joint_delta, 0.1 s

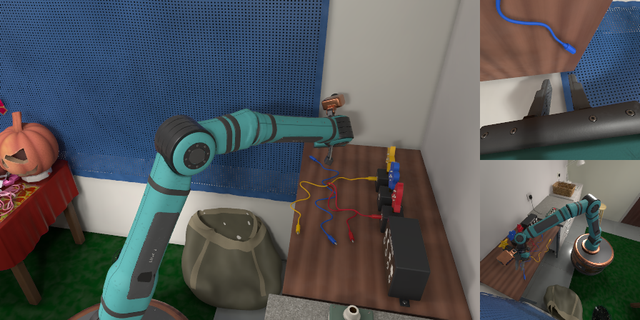R joints -20 23 87 49 53 -83, 859 428 89, 15 70 -70, -98 20 -1, 29. Base. Camera 287 -709 873, 18 81 -56, 97 -23 -3

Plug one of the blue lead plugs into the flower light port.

R499526459501595426500 B500500500
